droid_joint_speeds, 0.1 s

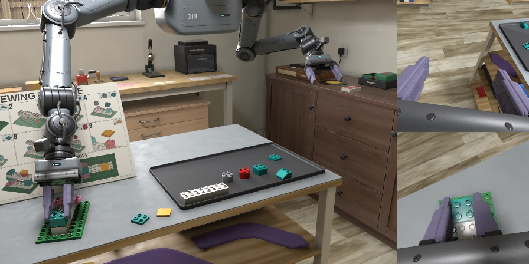R joints 64 65 -111 63 -4 -7 -70, 584 -632 51, 67 -18 -72, -27 -96 0, 31. L joints -43 9 55 135 -66 -6 -146, 296 394 202, 82 -27 -51, -34 -94 -5, 94. Torso joints 655. Base. Camera 1356 -631 471, -86 39 -32, 42 91 -3

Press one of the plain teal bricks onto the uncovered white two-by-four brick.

[-0.01, -0.01, 0.00, -0.01, 0.00, 0.01, 0.00, 1.00, 0.00, 0.00, 0.00, 0.00, 0.00, 0.00, 0.00, 0.00, -0.001, 0.000, 0.000, 0.00]
